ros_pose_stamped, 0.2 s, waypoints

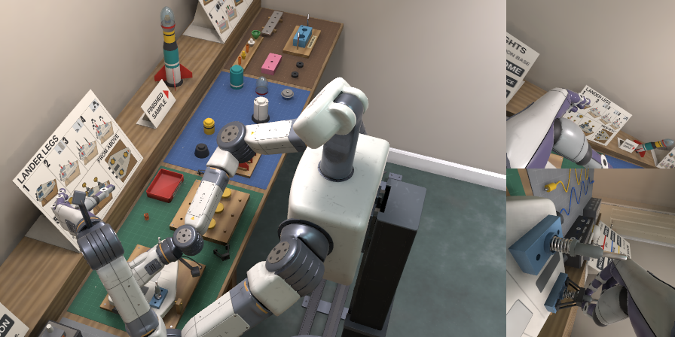R 560 176 956, 86 5 -50, 1 100 10, 1, tips 12 34 124, 16 55 125, 7 44 65, -9 41 58, -21 40 53. L 558 220 1361, 21 -94 -26, -93 -27 25, 96, tips 15 12 123, 21 -106 124, 4 -106 125, -13 -107 122, -28 -104 102. Camera -85 924 2364, 23 -65 -72, -94 -34 1
right_pose: {position: {x: 0.5601, y: 0.1761, z: 0.9563}, orientation: {x: 0.027, y: 0.867, z: 0.041, w: 0.497}}
right_gripper: {position: 0.0009}
right_thumb: {thumb_x: 0.0124, thumb_y: 0.0337, thumb_z: 0.1236}
right_index: {index_x: 0.0162, index_y: 0.0551, index_z: 0.1251}
right_middle: {middle_x: 0.0066, middle_y: 0.0441, middle_z: 0.0652}
right_ring: {ring_x: -0.0094, ring_y: 0.0410, ring_z: 0.0578}
right_little: {little_x: -0.0213, little_y: 0.0403, little_z: 0.0528}
left_pose: {position: {x: 0.5580, y: 0.2202, z: 1.3610}, orientation: {x: 0.678, y: -0.412, z: 0.420, w: 0.440}}
left_gripper: {position: 0.0960}
left_thumb: {thumb_x: 0.0150, thumb_y: 0.0120, thumb_z: 0.1231}
left_index: {index_x: 0.0211, index_y: -0.1056, index_z: 0.1242}
left_middle: {middle_x: 0.0040, middle_y: -0.1062, middle_z: 0.1253}
left_ring: {ring_x: -0.0126, ring_y: -0.1069, ring_z: 0.1215}
left_little: {little_x: -0.0282, little_y: -0.1044, little_z: 0.1022}

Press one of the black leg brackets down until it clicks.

right_pose: {position: {x: 0.5585, y: 0.1742, z: 0.9606}, orientation: {x: 0.024, y: 0.874, z: 0.033, w: 0.485}}
right_gripper: {position: 0.0003}
right_thumb: {thumb_x: 0.0170, thumb_y: 0.0452, thumb_z: 0.1202}
right_index: {index_x: 0.0179, index_y: 0.0438, index_z: 0.1208}
right_middle: {middle_x: 0.0066, middle_y: 0.0451, middle_z: 0.0625}
right_ring: {ring_x: -0.0102, ring_y: 0.0436, ring_z: 0.0552}
right_little: {little_x: -0.0216, little_y: 0.0421, little_z: 0.0512}
left_pose: {position: {x: 0.5644, y: 0.2230, z: 1.3581}, orientation: {x: 0.679, y: -0.410, z: 0.419, w: 0.442}}
